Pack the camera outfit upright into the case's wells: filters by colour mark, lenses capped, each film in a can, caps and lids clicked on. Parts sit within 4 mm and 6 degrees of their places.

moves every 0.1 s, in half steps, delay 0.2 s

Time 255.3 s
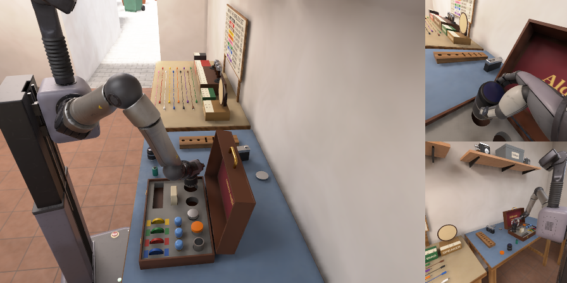C534 R487669449481586548582487556049t512508605i520570605m505569605r492536547e448569408

hold
hold
hold
hold
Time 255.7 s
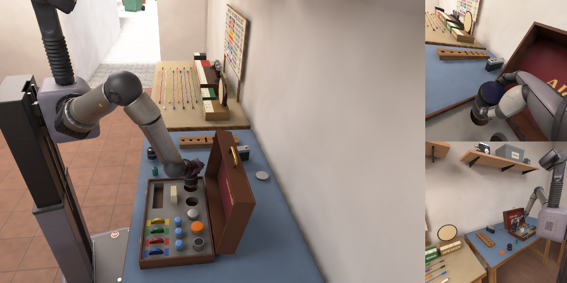C534 R487669449482588545580487559049t512508605i520570605m505569605r492536547e447568409

hold
R496512499497500494500e500514484
R496526499495498491500e505526474
R496528499497498492500e507528477
R496518499
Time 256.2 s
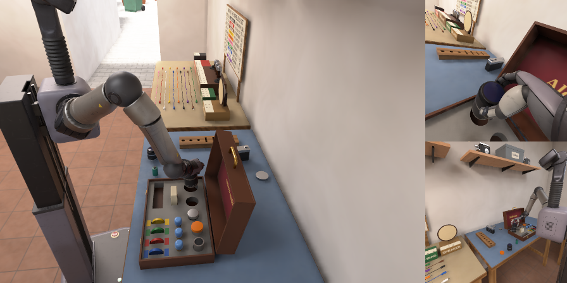C534 R487670449483588544580486559049t512508605i520570605m505569605r492536547e447568409

R494508499
R490502497
R494502499496500503500
R500504502493500507500
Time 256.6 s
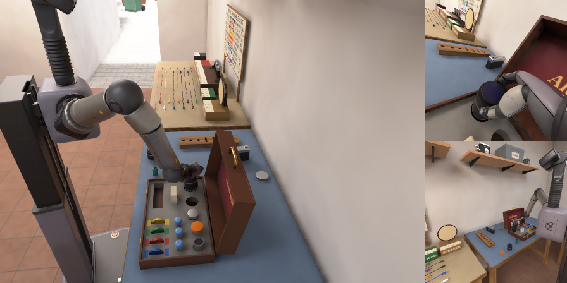C534 R487674448485589543579484559049t512508605i520570605m505569605r492536547e448572406

R507512507490500513500
R511520511490500515500
R509526509491500511500
R505524507493500507500
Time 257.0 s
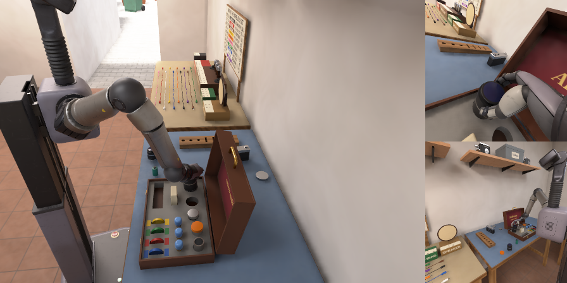C534 R487676448481590540579490560049t512508605i520570605m505569605r492536547e450572408

R502516502
hold
hold
hold
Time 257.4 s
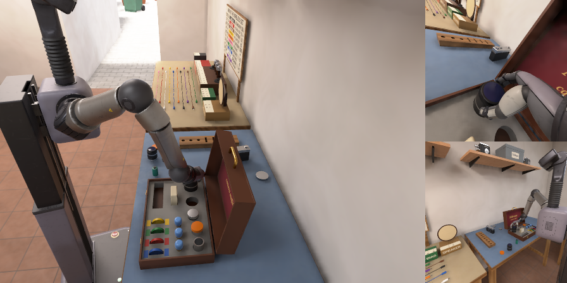C534 R488681449477590536580496560049t512508605i520570605m505569605r492536547e453574413

Rt501511499i499495500m500495499
Rt501500500i500499500m500499500
Rt500499500i500501500m500501500
Rt500498500i500503500m500503500
Rt500497500i500504500m500504500
Rt500494500i500506500m500507500r500499502
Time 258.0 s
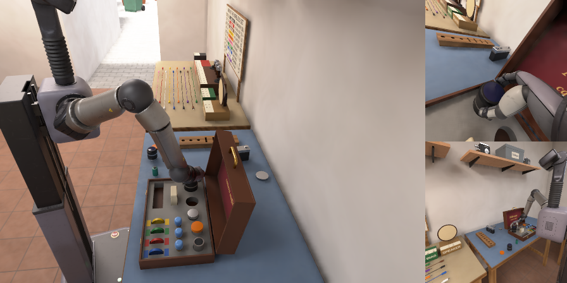C534 R488680449477590536580496560052t513506604i520571605m505570605r492536547e453575413

Rt500495500m500505500r500498505
Ri500502500r500498505
Rt500499500r500499505
R498496502r500500504
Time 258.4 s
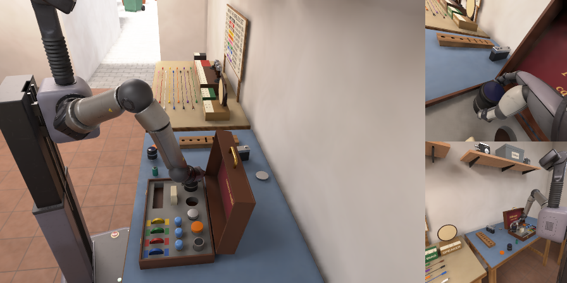C534 R488680449477590536580496560063t512501605i520577605m505577605r492535549e453575413

R498484502t500501500r500500503
R498470502
R500450502
R495440505500502500500t500504500i500496500m501496500e471454508
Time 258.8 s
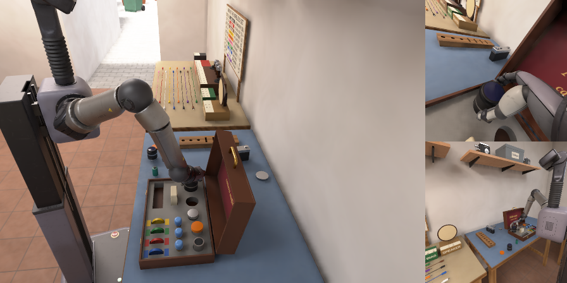C534 R488680449477590536580496560065t512500604i520577605m505578605r492534555e453574413

R487446522504512497500t500512500i500488500m501488500
R476464543507524493500t500509500i500493500m500491500
R474488561509532489500i500498500m500498500e480502455
R476506572509536489500i500497500m500497500e505510493
